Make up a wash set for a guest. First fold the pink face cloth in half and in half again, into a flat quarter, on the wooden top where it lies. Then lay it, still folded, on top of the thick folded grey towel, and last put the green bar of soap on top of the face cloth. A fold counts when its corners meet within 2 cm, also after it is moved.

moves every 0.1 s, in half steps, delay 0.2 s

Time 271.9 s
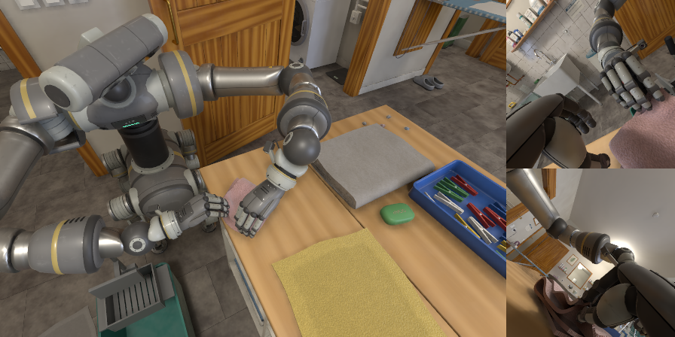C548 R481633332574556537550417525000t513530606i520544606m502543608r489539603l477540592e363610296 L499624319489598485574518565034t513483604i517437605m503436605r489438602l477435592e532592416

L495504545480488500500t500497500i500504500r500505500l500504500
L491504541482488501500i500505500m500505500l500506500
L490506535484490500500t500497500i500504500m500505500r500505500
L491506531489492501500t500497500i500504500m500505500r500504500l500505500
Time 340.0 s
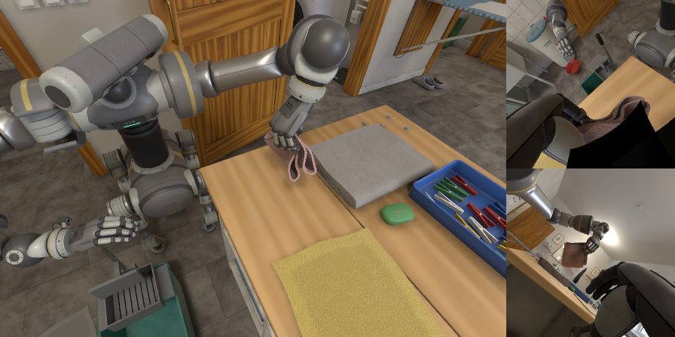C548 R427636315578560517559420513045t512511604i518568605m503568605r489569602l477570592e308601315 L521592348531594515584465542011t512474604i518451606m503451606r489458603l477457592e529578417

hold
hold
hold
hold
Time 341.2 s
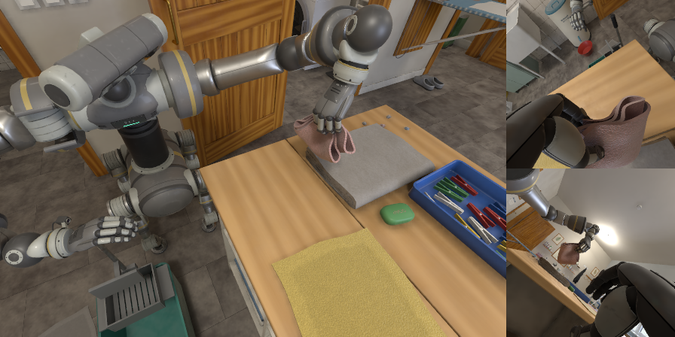C548 R427636315578560518559420513045t512511604i518568605m503568605r489569602l477570592e308601315 L548591362526593525567464565011t511474604i518451606m503451606r489458603l477457592e529579427

L585500547502472497500t503491498i499507498m500504499
L584504546502474497500t503489498
L583506547501474498500t503488497i499508497m500504498
L583506547501474498500t504486496i499509497m501505498l500501500
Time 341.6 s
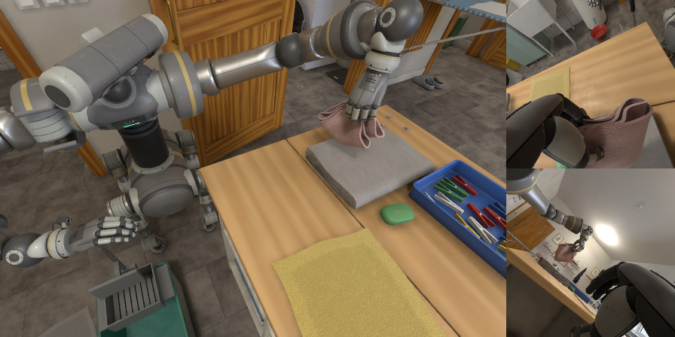C548 R427636315578560517559420513045t512511604i518568605m503568605r489569602l477570592e308601315 L567591373521593532551462577010t510474604i518452606m503451606r489458603l477457592e529578428

L581508546502474497500t504484496i499510497m501506498
L576510542505476497500
L559518531505482497500t504484495r500502500
L540530514507488495500i500511496m500507497l500501500
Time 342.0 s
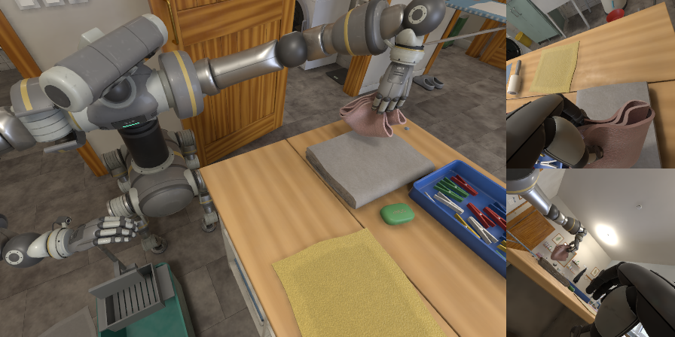C548 R427636315578560517559420513045t512511604i518568605m503568605r489569602l477570592e308601315 L584593384515592537535460585009t509473605i517453606m504451606r489458603l477458592e528575422

L519542495509492495500r500503499
L500548477514496496500t505483495l500501500
L490550467518500494500t504485496i499509497m500506498
L485548460523500490500t504489497i499507498m500505498
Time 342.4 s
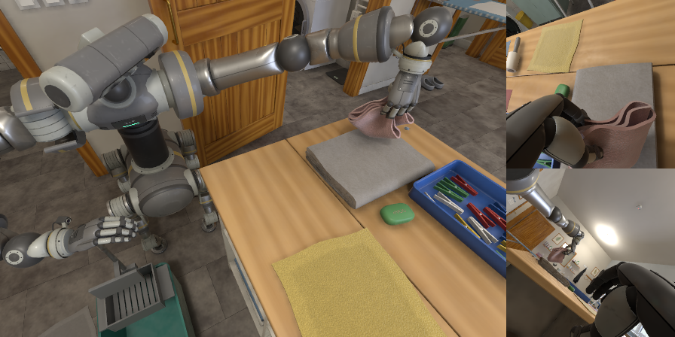C548 R427636315578560517559420513045t512511604i518568605m503568605r489569602l477570592e308601315 L589601384515588544528453584009t509474605i519453606m504452606r489460603l477459592e529577419

L485548458526500490500t504490498i499506498
L485546458527500491500r501501500l500501500
L485546458527500491500
L485546458525500491500i499506498
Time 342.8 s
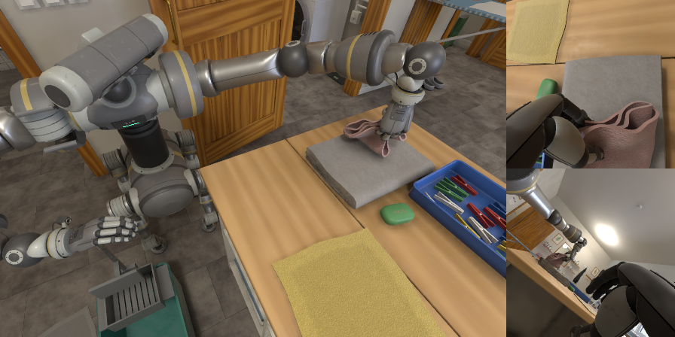C548 R427636315578560517559420513045t512511604i518568605m503568605r489569602l477570592e308601315 L586611376521577560525436573010t509475605i518454606m503453606r489460602l477459592e529580415

L487544459522500492500e497518455
L485542460521500493500
L486540463518500494500
L489534469515500494500
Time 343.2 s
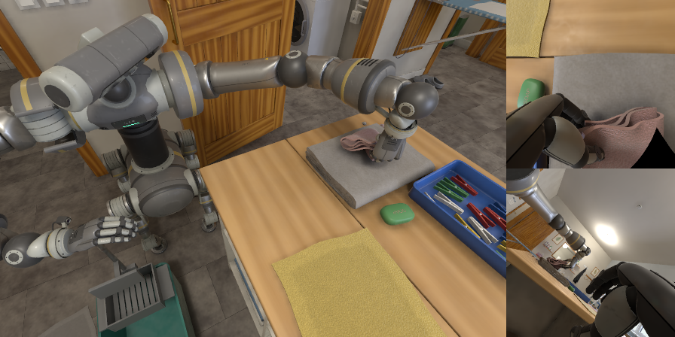C548 R427636315578560517559420513045t512511604i518568605m503568605r489569602l477570592e308601315 L583621367525564573521423560010t510476605i518454606m503453606r489461602l477460592e529583405

L494520482508500496500
L498506493
hold
hold
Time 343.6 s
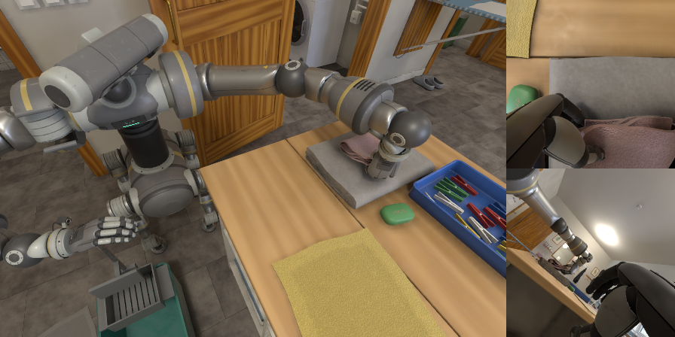C548 R427636315578560517559420513045t512511604i518568605m503568605r489569602l477570592e308601315 L582625363527558577518418555010t510476605i518454606m503452606r490461602l477460592e528585400

L506482512492500504500
L510464526481498508500
L511456534477496507500
L512458533478498508500
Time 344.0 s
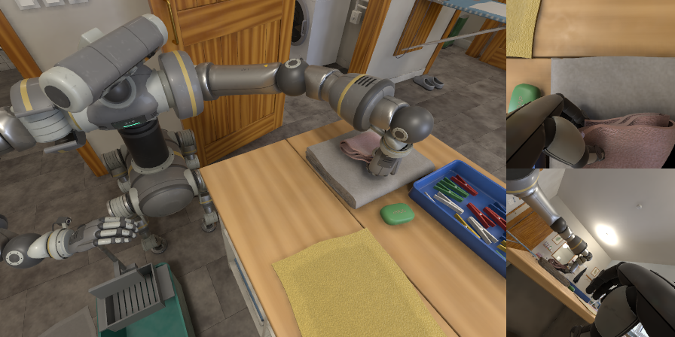C548 R427636315578560517559420513045t512511604i518568605m503568605r489569602l477570592e308601315 L583622365524564573520423560010t510476605i518454606m503453606r490461602l477460592e528583404

L516462528478496508500
L519464528477490507500
L522466530475486506500
L525468530475484506500
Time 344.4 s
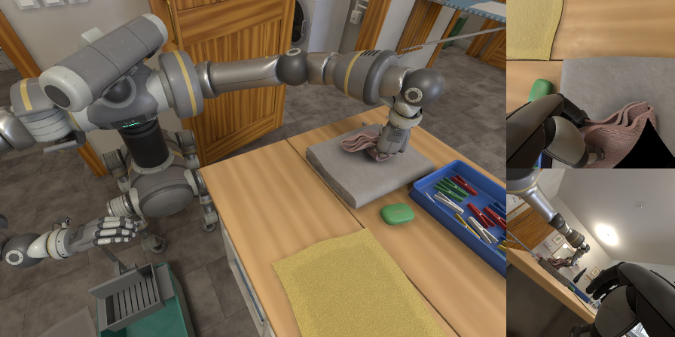C548 R427636315578560517559420513045t512511604i518568605m503568605r489569602l477570592e308601315 L586613372518577562521436574010t510475605i518454606m503453606r489461603l477460592e529581410

L526472528476482504500
L524474524478482506500
L513482516486490504500
hold
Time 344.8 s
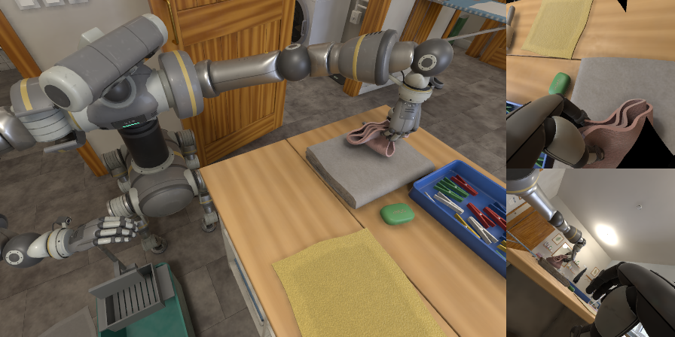C548 R427636315578560517559420513045t512511604i518568605m503568605r489569602l477570592e308601315 L591607378507587548513451586010t510475605i518453606m503452606r489460603l477460592e529579412

hold
hold
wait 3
L502500501
L500508497501500498500
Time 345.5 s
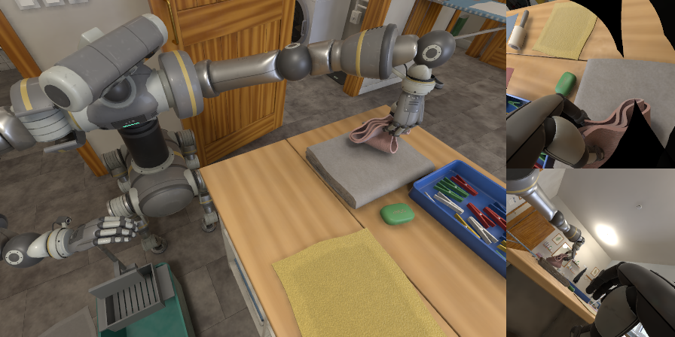C548 R427636315578560517559420513045t512511604i518568605m503568605r489569602l477570592e308601315 L591607378506588547512453587010t510475605i518453606m503452606r489460603l477460592e529578411

L496522489505502497500
L493532487510504497500
L488534483514506498500
L483532479515508497500
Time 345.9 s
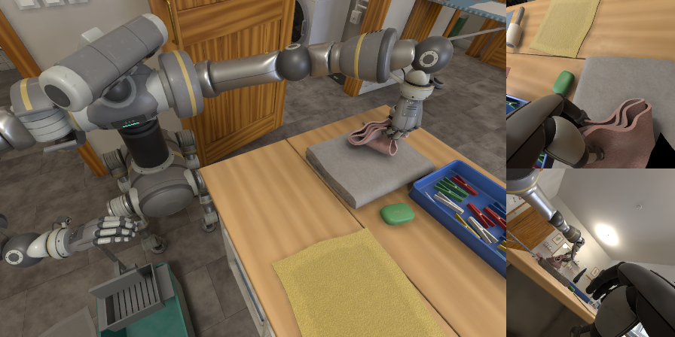C548 R427636315578560517559420513045t512511604i518568605m503568605r489569602l477570592e308601315 L591611376508586550513449585010t510475605i518453606m503452606r489460603l477460592e529580413

L479528476517508495500
L476524476517508495500
L474522475518510496500
L473520473519512495500
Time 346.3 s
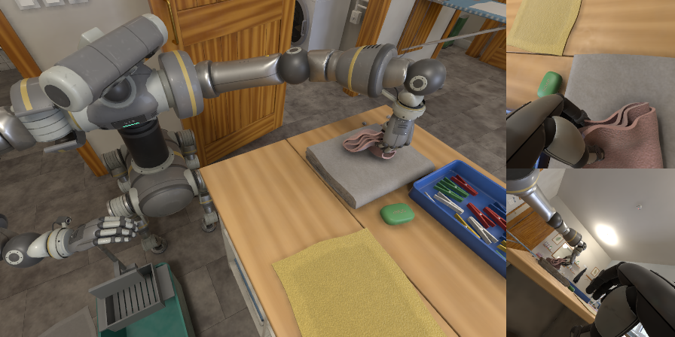C548 R427636315578560517559420513045t512511604i518568605m503568605r489569602l477570592e308601315 L586617372514579560516438577010t510475605i518454606m503453606r489460603l477460592e530582412

L473520473521510493500
L471522475519510495500
L471522475519510495500t503488497r500501500
L471520475519510495500
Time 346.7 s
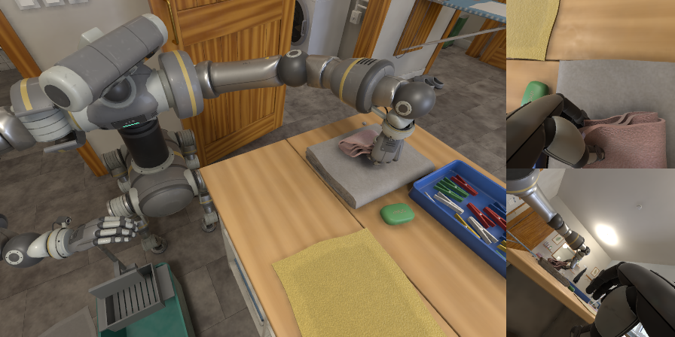C548 R427636315578560517559420513045t512511604i518568605m503568605r489569602l477570592e308601315 L581621366522568570520427565010t510476605i518454606m503453606r490461602l477460592e529582409

L471520475518510494500
L476516481514506496500
L489508491507502498500
hold
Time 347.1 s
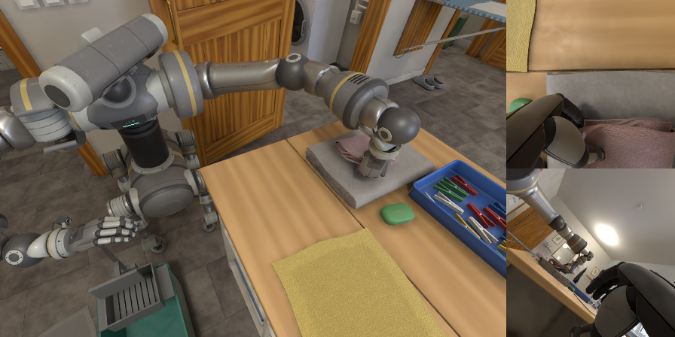C548 R427636315578560517559420513045t512511604i518568605m503568605r489569602l477570592e308601315 L575625362529558576521418554010t510476605i518454606m503453606r490462602l477460592e529583405

L500500500
hold
L500498503t503489497i499505498m500503498r500499500l500499500
L502494507500502500500t503493498i500501499m500500499r499494500l498494501
L502492507t502494499i500498500m500499500r500490500l500494500
L501494506t502499499i500493499m500495499r500488501l500488500
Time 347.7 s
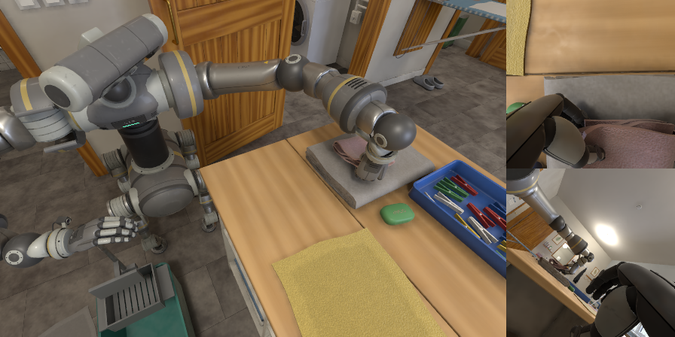C548 R427636315578560517559420513045t512511604i518568605m503568605r489569602l477570592e308601315 L575625362530557576521418553010t510476605i518454606m503453606r490461602l477459592e529583405

L502496504t502496499i499497499m500498499r501493500l501492500
Lt502499499i499495499m500495499r500493500l501492500
L502496501t502497499i500498499m500498500r500496500
L500496500t502501499i500495499m500495500r500494500l500495499
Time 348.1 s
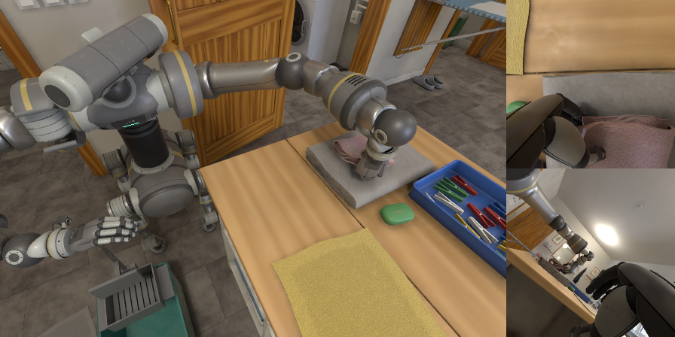C548 R427636315578560517559420513045t512511604i518568605m503568605r489569602l477570592e308601315 L575624363530557576521418553015t511475605i518448605m503448605r490450602l476448592e529582406

L497496498r500497500
L496498492t501506500i500493500m500494500r500494500l500494500
L496496486i500497500m500498500r500496500l500496500
L494496482t499507501i500496501m500496500r500494500l500494500
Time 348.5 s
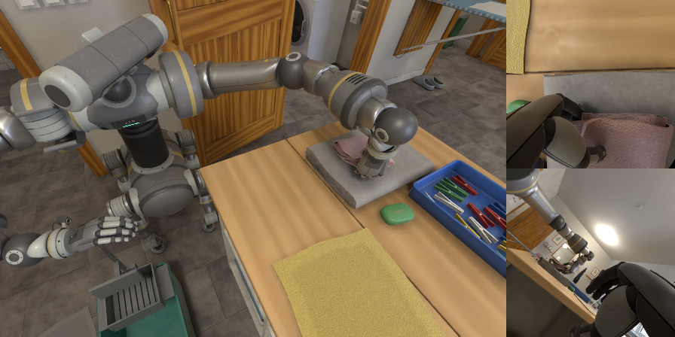C548 R427636315578560517559420513045t512511604i518568605m503568605r489569602l477570592e308601315 L575623363530557576521418553021t513476604i517442604m503443605r490444602l477442591e528582405

L489496479497500500500i500499501m500498500r500497500l500497500
L488496473496500502500t499506500i500496500m500495500r500494500l500494500e495504483
L488494470496500502500t500502500i500499500m500498500r500498500l500498500e494504478
L488494470495500503500t500505500i500496500m500495500r500495500l500495500
